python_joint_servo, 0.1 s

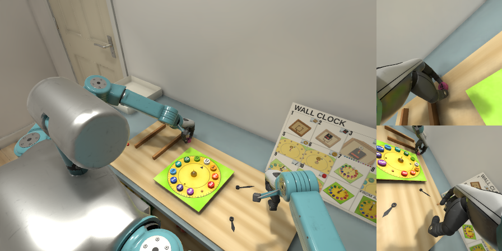R joints 100 80 -84 120 88 -56 7, 479 -303 148, 0 1 -100, 83 57 0, 22, tips 16 21 106, 17 72 108, 6 44 74. L joints 109 28 -120 89 56 -53 86, 633 155 32, 0 0 -100, -100 -9 0, 10, tips 16 -29 124, 15 -65 125, 7 -43 68. Torso joints 227. Base. Camera -8 -421 801, 58 52 -62, 64 -77 -4
right.servo_j([1.738, 1.401, -1.472, 2.101, 1.531, -0.984, 0.120])
right.gripper.move(0.022)
right.move_thumb(0.016, 0.021, 0.106)
right.move_index(0.017, 0.072, 0.108)
right.move_middle(0.006, 0.044, 0.074)
left.servo_j([1.900, 0.481, -2.095, 1.552, 0.972, -0.927, 1.497])
left.gripper.move(0.010)
left.move_thumb(0.016, -0.029, 0.124)
left.move_index(0.015, -0.065, 0.125)
left.move_middle(0.007, -0.043, 0.068)
torso.move(0.227)
base.move(0.000, 0.000, 0.000)

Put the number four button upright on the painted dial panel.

right.servo_j([1.739, 1.402, -1.471, 2.102, 1.532, -0.985, 0.120])
right.gripper.move(0.021)
right.move_thumb(0.017, 0.022, 0.106)
left.servo_j([1.942, 0.480, -2.090, 1.599, 0.997, -0.969, 1.517])
left.gripper.move(0.000)
left.move_thumb(0.016, -0.039, 0.121)
left.move_index(0.017, -0.054, 0.122)
left.move_middle(0.007, -0.043, 0.066)
